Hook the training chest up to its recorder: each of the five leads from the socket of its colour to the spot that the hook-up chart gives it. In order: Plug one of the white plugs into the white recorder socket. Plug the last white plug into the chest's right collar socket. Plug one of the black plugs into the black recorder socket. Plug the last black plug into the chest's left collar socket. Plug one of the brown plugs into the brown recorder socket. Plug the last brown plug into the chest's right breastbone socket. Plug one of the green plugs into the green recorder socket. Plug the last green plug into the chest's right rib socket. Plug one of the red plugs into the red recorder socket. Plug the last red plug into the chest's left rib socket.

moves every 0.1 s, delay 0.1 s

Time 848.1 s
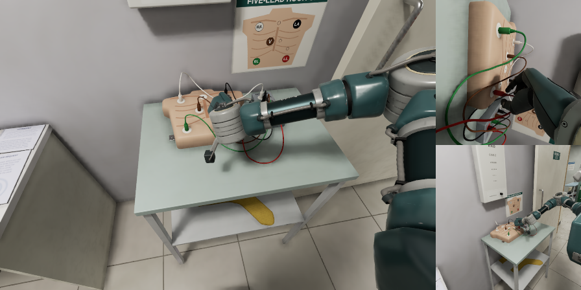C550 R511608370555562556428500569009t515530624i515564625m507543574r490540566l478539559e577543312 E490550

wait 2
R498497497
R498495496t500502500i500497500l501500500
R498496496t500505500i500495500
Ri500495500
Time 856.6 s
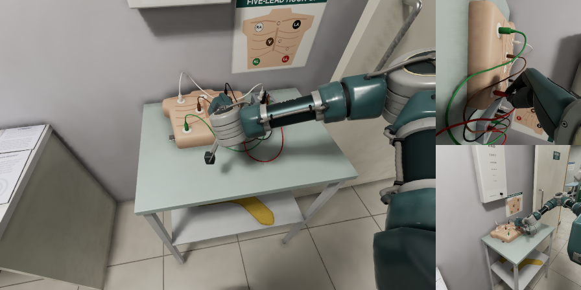C549 R511608371554561558428498570000t508548621i517550625m507545563r490543556l478542551e577544313 E490550

hold
Rt511521490
hold
hold
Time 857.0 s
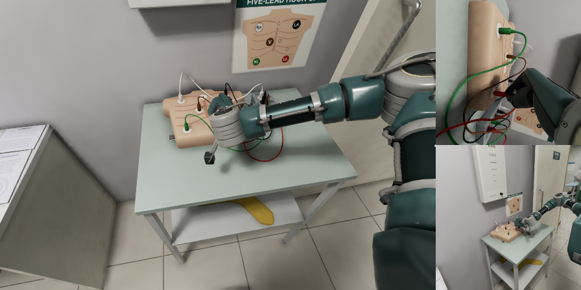C549 R511608371554560559428497569000t507549621i517550625m507545563r490543556l478542551e577545313 E490550

hold
R501509497t510518492i505475488m500500501r500500501
R499500499t509504498i502490495m500501504r500498503l500500502
R499499500t507487502i499507499m500499508r500499505l501497505e499494500
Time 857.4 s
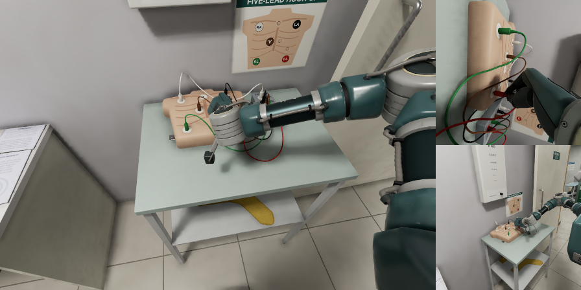C549 R511608371554561558428498569000t508549621i517550625m507545563r490543556l478542551e577544313 E490550

Rt507482503i498514500m500499509r500498506l501497507
Rt508481503i498516501m499499508
R499499498t507486502i499510501m500500502r500500502l500500504
Rt502496501i500503501m500500502r500500502l500500502
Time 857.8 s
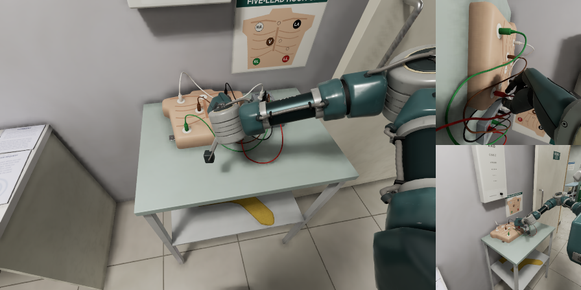C550 R511608370554562556428500569008t515531624i515562625m506544573r490541563l479539558e577543312 E490550

Rt500501500r500500502
Rt498503500
Rr500500502
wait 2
R499502498
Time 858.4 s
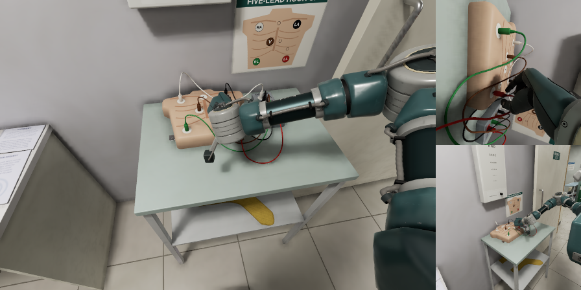C550 R511608370555562556428500569009t515530625i516564626m507544574r490541566l479539560e577543312 E490550

R500505496
R500507495
R500506496
hold
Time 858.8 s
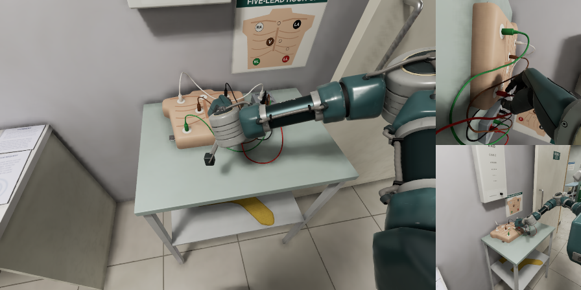C550 R511610369555562556428500570009t515530625i516564626m507544574r490541566l479539560e577544312 E490550

R499501498
hold
Rt500505500i500494500
hold
Rt500505500i500493500
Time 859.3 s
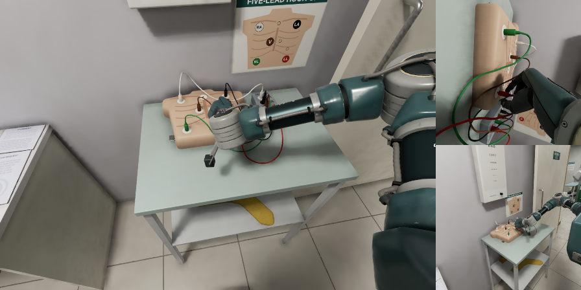C550 R511611369555562556428500569006t515532625i516561626m507544574r490541566l479539560e577544312 E490550

Rt500505500i500498500
Rt500501500i501496499
Rt502519493i504479491m500500499r500500499l500500499
Rt505535482i508463479m500500497r500500497l501500497
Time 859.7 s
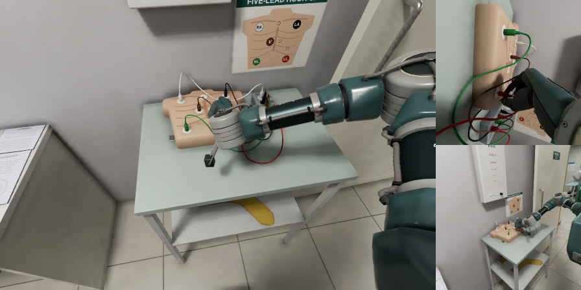C550 R511611369555562556428500569002t515535625i516559626m507544574r490541566l479539560e577544312 E490550

Rt507545471i510455468
Rm500500497r500500497
Rt507542473i511455468m500500497r500500497l501500497
Rt506539476m500500497
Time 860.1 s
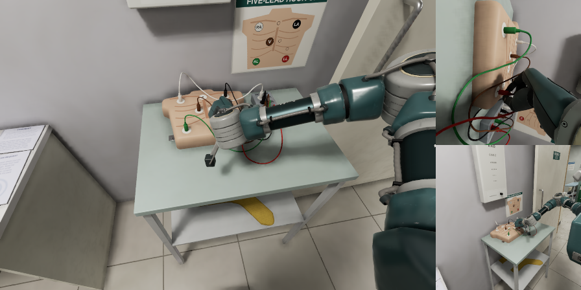C550 R512611369555562556428500570000t516541622i516558625m507544570r490541562l479539556e576544312 E490550

Rt505537476i511453467m500500497r500500497
Rm500500497r500500497l500500498
hold
Rm500500497r499501497l500501498
hold
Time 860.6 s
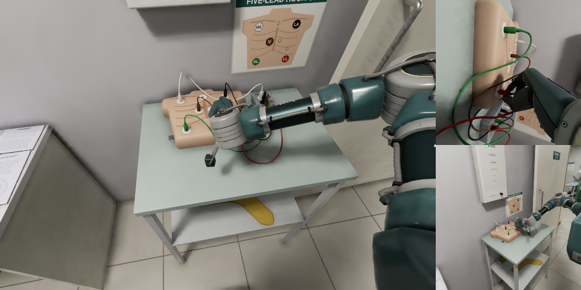C550 R512611369555562556428500570000t515541622i516558625m507544567r491540559l479539553e576544312 E490550

hold
Rm500501497r500501499l500501499
Rt509532479i510459470
hold
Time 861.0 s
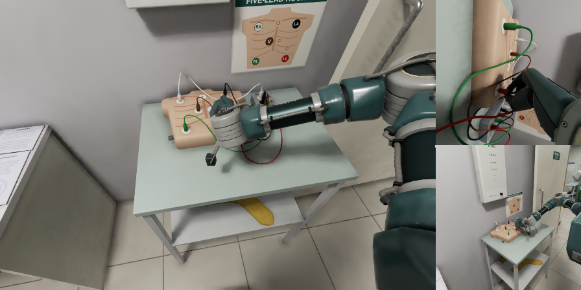C550 R512611370555562556429500570000t513547620i517553624m507545564r490541557l479540552e576544311 E490550

Rt509531480i510459470r500501499l500501499
Rt505517492i505477489
Rt499500500i500500501r500499500l500500501
Rt500499500i500501500r500499501l500499501
Rt500500499i500501499
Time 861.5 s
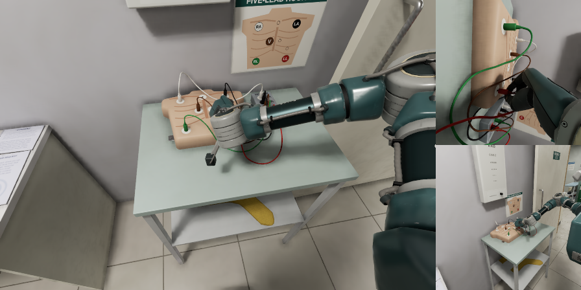C550 R512611369555562556429500570000t512544621i516554625m507545562r490542556l478542551e576544311 E490550

R495499495t502501499i500500499
Rt502501499i500499499
Rt504496500i500502499m500500502r500499502l501499502
Rt505492502i499504500m500498507r500501504l501499504
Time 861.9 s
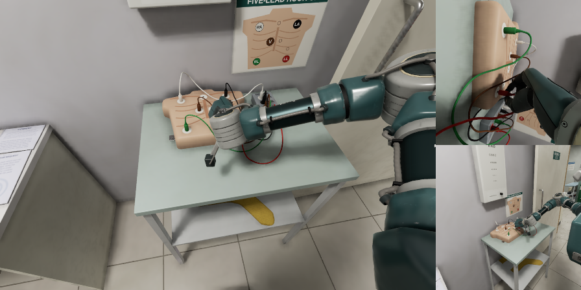C550 R512611369555562556428500570000t510540622i516559625m507545562r490541557l478541552e577544312 E490550

Rt506491503i499505500m500497507r500499506l501499503
Rt505491502m499500505r500499503
Rt501497501i500501500m499501504r500500502l500500503
Rt499500500i500499500m500501505r500500502l500500503
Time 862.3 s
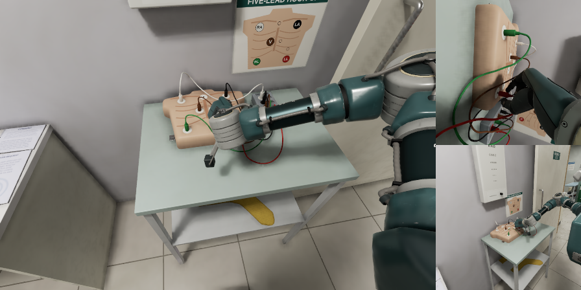C550 R511611369555562557428500569008t516530624i515565625m507543569r490540562l479539555e577544312 E490550

Rm500499504
Rm500500502r500500502l500500502
Rm500500501r500500502
hold
hold
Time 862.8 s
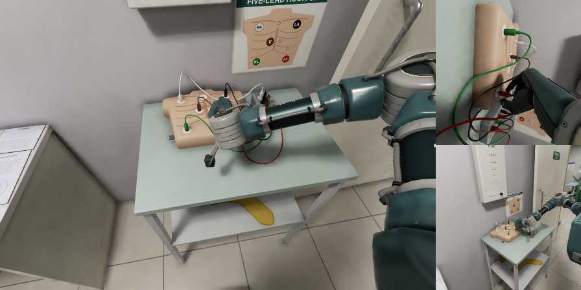C550 R511611369555562556428500569009t515530624i515564625m506543574r490540565l478539559e577544312 E490550

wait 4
R498499498t500502500i500498500
Rt500504500i501496500
hold
Rt499504500i500496500
Rt499504500i500496500
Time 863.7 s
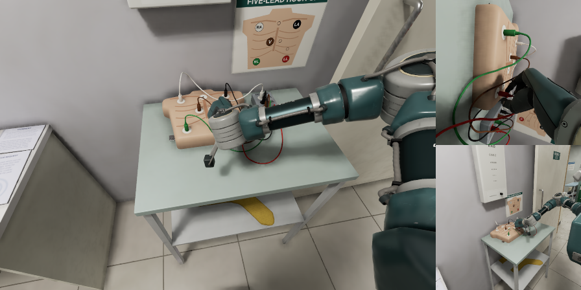C550 R511611369555562556428500569004t515533624i516561625m507544574r490540566l478539559e576544312 E490550

Ri500501500
Rt501506498i501493498
Rt502518493i503481492m500500497r500500498l501500498
Rt504529486i506469485r500500497
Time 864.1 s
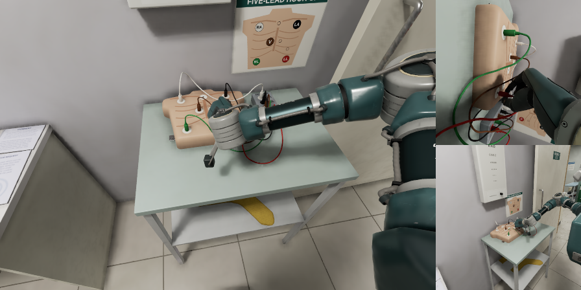C550 R511611369555562556428500569002t515536624i516561626m507544574r490540566l478539559e576544312 E490550

Rt504531484i507468482m500500497l501501497
Ri507468483m500500497r500500497
Rt504530485m500500497r500500497l500500498
Rm500500497l500500498
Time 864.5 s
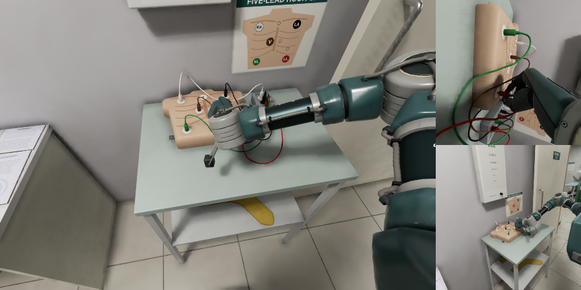C550 R511611369555562556428500569000t515538623i516559625m507544571r490540562l479540556e576544312 E490550

Rm500500497r500500497l500500498
hold
Rm500500497r499501497l500501498
hold
Rm500500497l500501498
hold
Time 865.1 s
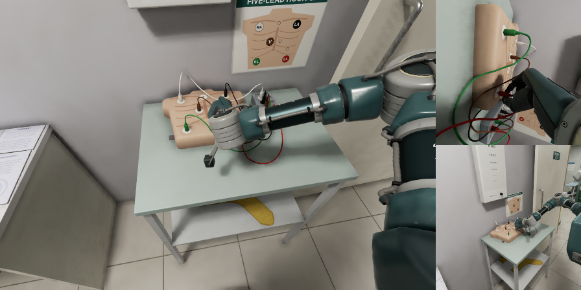C550 R511611369555562557428500569000t515538623i516558625m507544565r490541558l478541552e576544312 E490550

Rm500501498r500501499
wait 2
R500500499
R501501500r500501499
R502502499
R502504498
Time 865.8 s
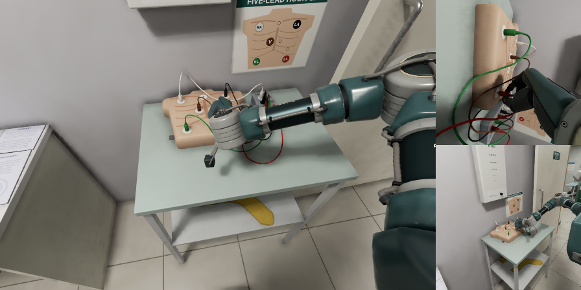C550 R511611369554562557428500569000t515538623i516558625m507545563r490542556l478541551e577545312 E490550

R502505497
R503506497
R503507497
hold
